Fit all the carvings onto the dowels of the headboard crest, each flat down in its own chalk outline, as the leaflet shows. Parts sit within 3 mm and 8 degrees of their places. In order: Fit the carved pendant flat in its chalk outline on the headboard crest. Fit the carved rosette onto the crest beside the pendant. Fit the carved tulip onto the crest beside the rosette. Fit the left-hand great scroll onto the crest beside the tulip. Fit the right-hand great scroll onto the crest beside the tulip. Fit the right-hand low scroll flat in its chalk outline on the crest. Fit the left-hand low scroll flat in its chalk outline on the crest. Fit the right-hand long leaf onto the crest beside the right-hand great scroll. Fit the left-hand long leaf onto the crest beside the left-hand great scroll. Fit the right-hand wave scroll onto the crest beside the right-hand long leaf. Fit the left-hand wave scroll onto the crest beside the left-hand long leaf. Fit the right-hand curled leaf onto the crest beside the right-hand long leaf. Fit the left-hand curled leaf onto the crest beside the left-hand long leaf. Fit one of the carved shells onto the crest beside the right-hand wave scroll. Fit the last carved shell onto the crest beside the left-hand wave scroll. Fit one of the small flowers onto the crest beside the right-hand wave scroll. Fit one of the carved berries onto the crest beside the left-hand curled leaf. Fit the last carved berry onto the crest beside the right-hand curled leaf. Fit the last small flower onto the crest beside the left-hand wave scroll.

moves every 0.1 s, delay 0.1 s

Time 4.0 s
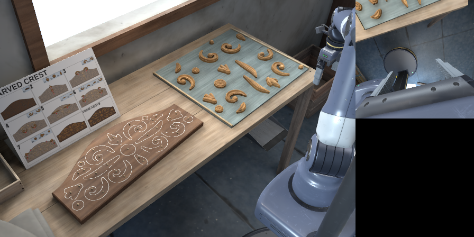C545 R634723529500600500572500569110e617626455

hold
R500497500
R500490500e500491500
R500482500e500482500
R500477500e500478499
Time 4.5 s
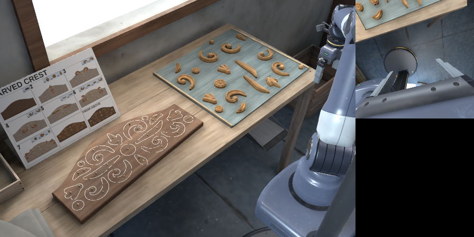C545 R634718530500600500572500569110e616622455

R500475499e500479498
R500477499e500479499
R500482500e500480501
R500488500e501482503
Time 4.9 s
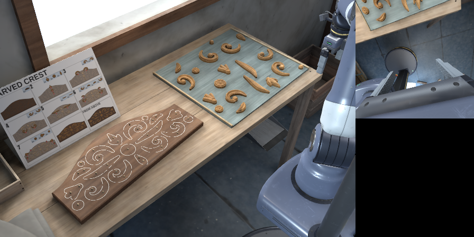C545 R634709529500600500572500569110e616613455

hold
hold
hold
hold
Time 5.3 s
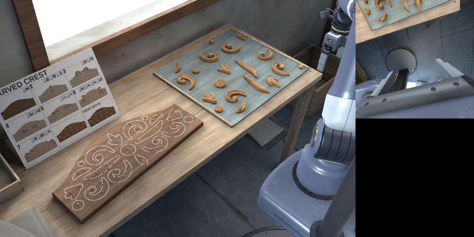C545 R634708529500600500572500569110e617610456

hold
B501499500
B507496500
B515491500
B524486500
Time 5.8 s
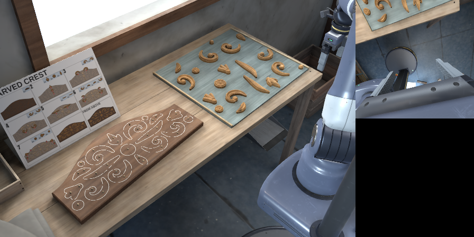C545 R634707531500600501572500569110e616610459

B533481499
B540477499
B546474499
B551471499
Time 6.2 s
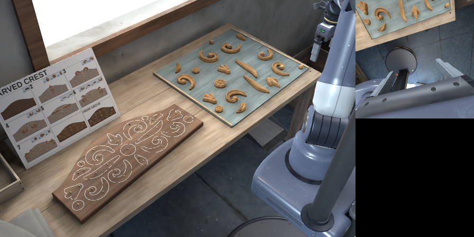C545 R630707548500600500572500569110e611610478

B555468499
B558466499
B559466499
B557467499
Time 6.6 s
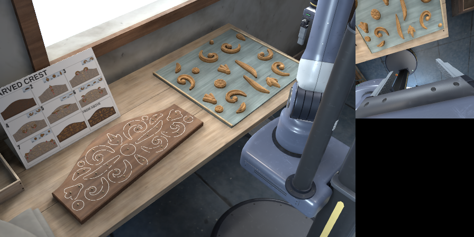C545 R623708576500600500572500569110e605610506

B555468499
B552470499
B547473500
B542476500
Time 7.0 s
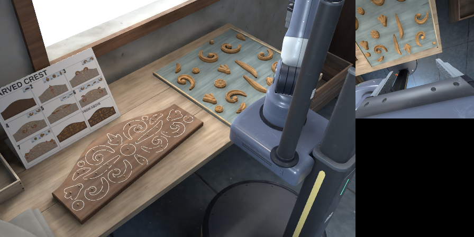C545 R617708603500600500573500569110e599610532

B535480499
B527484499
B518489500
B509494500
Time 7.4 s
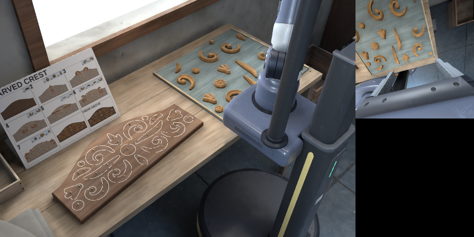C545 R614708619500600500573500569110e596610546

hold
hold
hold
hold
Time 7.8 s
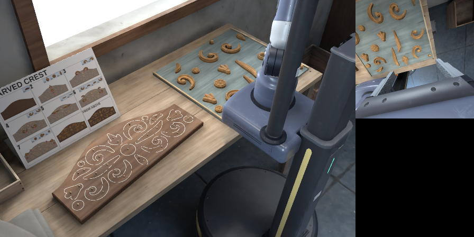C545 R614707620500600500573500569110e596610546

R500500501500500500460
R498501503500500500460
R495503509500500500460
R489510520500500500460
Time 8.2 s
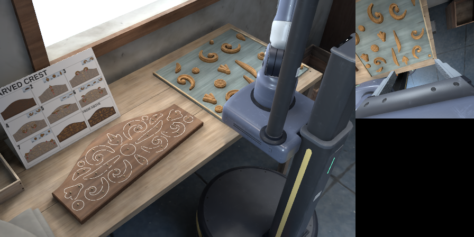C545 R613708621500600500573500569096e596611548

R483519531500500500460
R480526538500500500460
R479530539500500500463
R478534539
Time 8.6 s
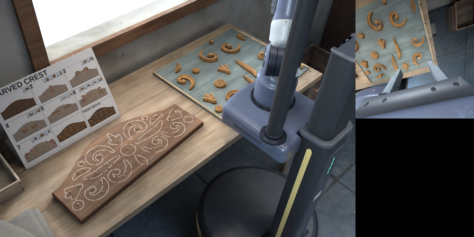C545 R606717635500600500573500569060e595618564

R478536539
R479538540501499500500
R479541540
R479542540
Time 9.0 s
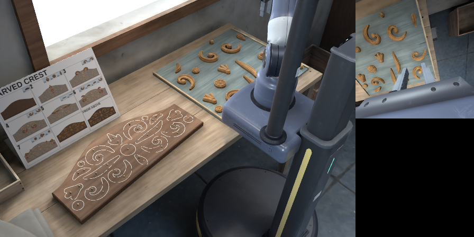C545 R596733652500600500572500569036e592631583

R478544540
R478545540
R479545539
R482541535
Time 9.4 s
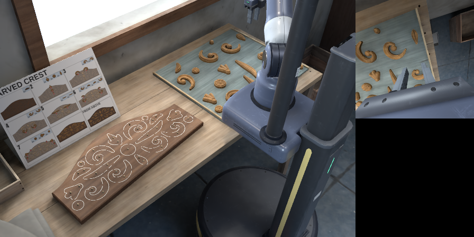C545 R586753670500600499572500569036e587652600

R484537530
R489524520
R495512510
R498503503
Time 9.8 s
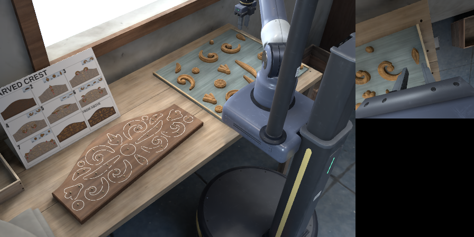C545 R580767681500600500572500569036e584667607

R500500500
hold
hold
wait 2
R500498498
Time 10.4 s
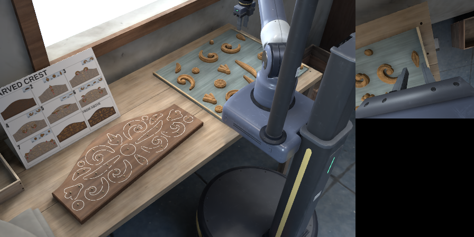C545 R580767681500600500572500569036e584667607

hold
hold
R501499499
hold
R500501500500499500500
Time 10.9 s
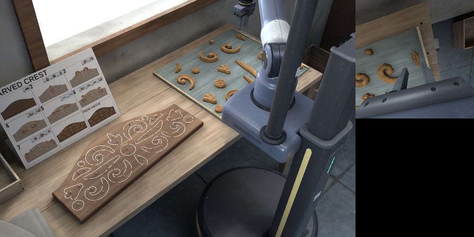C545 R580767681500600500572500569036e584667607

R500510503
R500519507499499500500
R500524506
R500525501
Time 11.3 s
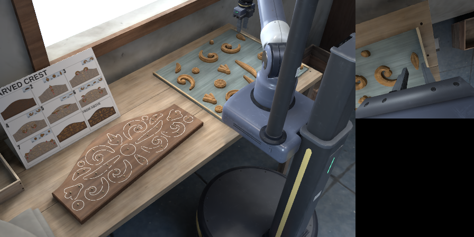C545 R580773683500600499571500570036e584675609

R500521499
R500516500
R500511499
R500506499
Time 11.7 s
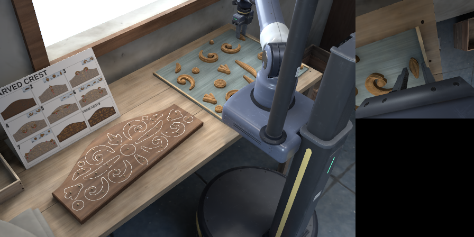C545 R580782684500600499571500570036e584681611

hold
hold
R500499499501500501464
hold
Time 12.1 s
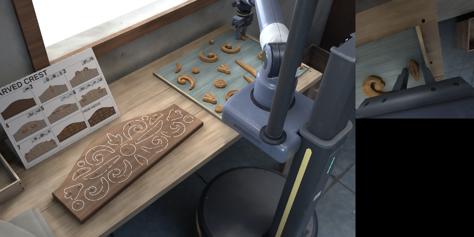C545 R579783684500600499571500570036e584681611

R501499499500500500500
hold
R500499499
hold
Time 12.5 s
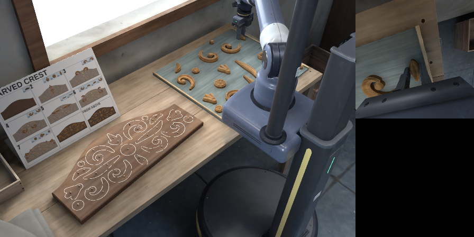C545 R580783683500600500571501570025e584681611

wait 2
R500492499
R500483499
R500474498500499500500
R498470495500498500500
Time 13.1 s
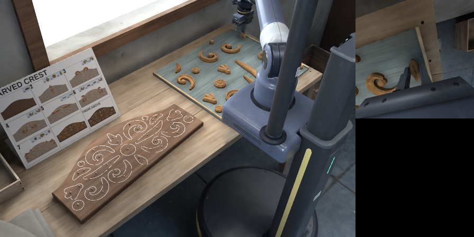C545 R579777683500600500571500571025e584676610

R491473484500493500500
R483480472500486500500
R475488459500479500500
R470495450500475500500
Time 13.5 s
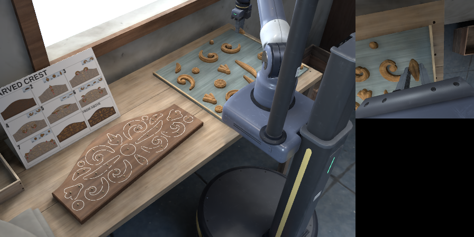C545 R573768672500600500555500583025e581660604

R468499447499473500500
R467500446499472500500
R467500446499473500500
R467500445500472500500
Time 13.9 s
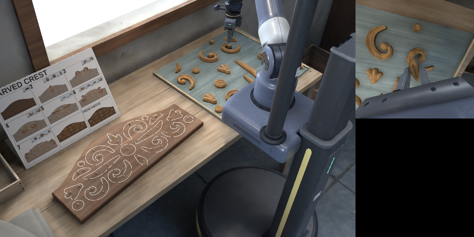C545 R559768649500600500517500599025e572646594

R467500446500472501500
R468499447499473501500
R468499447499473500500
R467500446500472500500
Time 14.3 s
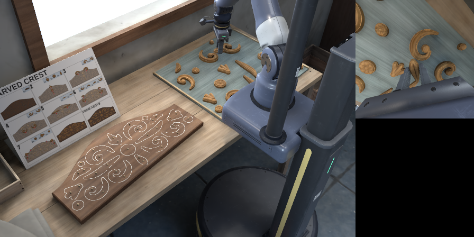C545 R545768625500600500475500597025e563637584

R468500447500473500500
R467500446499473500500
R467500446499472501500
R467499447499472501500
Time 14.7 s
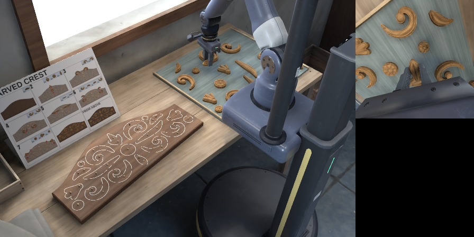C545 R531768602500600500438500578025e552633573

R468499447499473500500
R468500447500473500500
R467500446500472501500
R467499446499472501500
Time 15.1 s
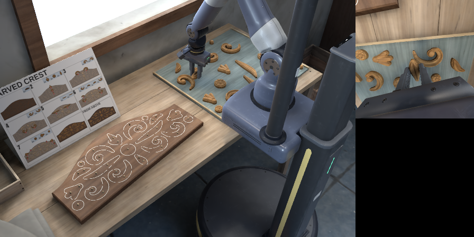C545 R517768578501600500411500546025e541630559

R467499447499473501500
R468500447499473500500
R467500447499473500500
R467499447499473501500
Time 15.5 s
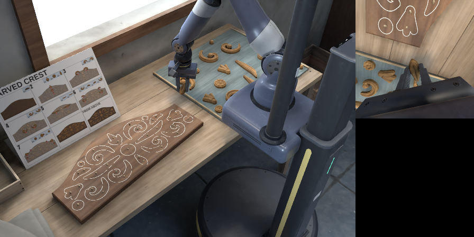C545 R503768555501600500400501505025e532631544

R467499448499473501500
R467499447500472500500
R466499447500472500500
R467499447499473501500
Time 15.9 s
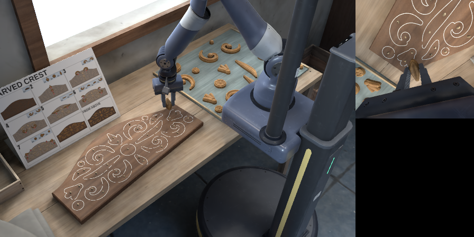C545 R488768531501600501407501464025e525633528

R467499448499473501500
R468499449499473500500
R471499453499476500500
R476499461499480501500
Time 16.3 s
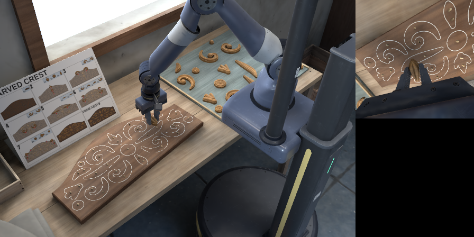C545 R475768509501600500428501430025e521638514

R484499474499487501500
R492499487499493500500
R498500496
hold
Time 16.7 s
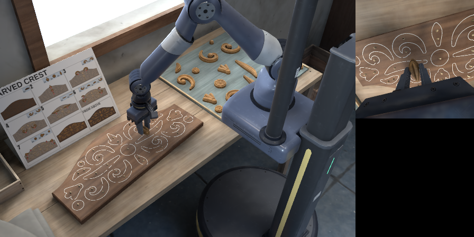C545 R470768501501600499438500421025e519640510

hold
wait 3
R501499502
hold
hold
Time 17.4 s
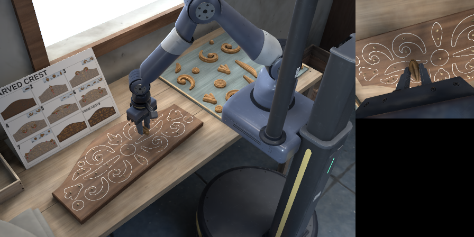C545 R470768502500600499438500421025e519640510

hold
B497503500
B489513500
B478525500
R501500497501500500500 B471533499
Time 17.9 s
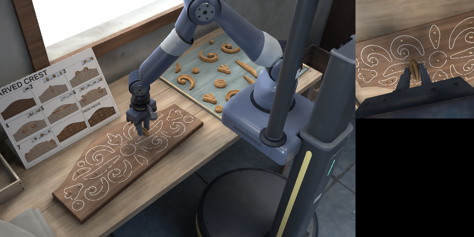C545 R470768495500600499438499421025e519640503

B470535499
B474530500
B483519500
B494507500
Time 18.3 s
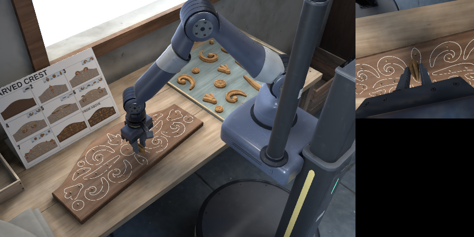C545 R468768477501600500438501421025e517640486

hold
hold
hold
hold
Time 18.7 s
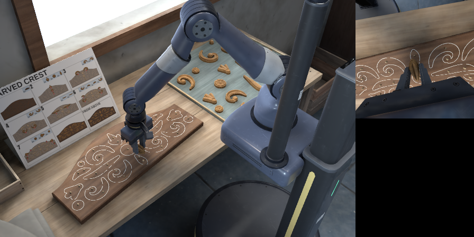C545 R468768478500600500438500422025e517640486

hold
hold
R502500499
R503502498
R504507495500499500500
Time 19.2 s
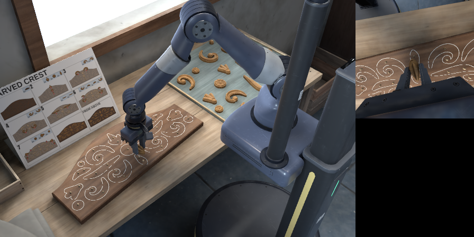C545 R468769477500600500438500421025e517641486

R505511494
R504510495
R503506497
hold
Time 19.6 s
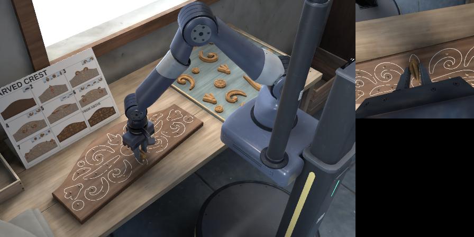C545 R470773475501600500439500421025e515643484

hold
hold
R501500500500499500500
R501503500
R501505500
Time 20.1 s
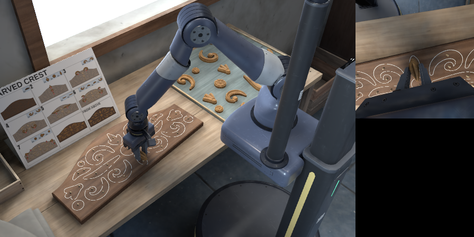C545 R470774475501600500439500420025e515643484

R501505500
R501505501
R501505501
R500505500
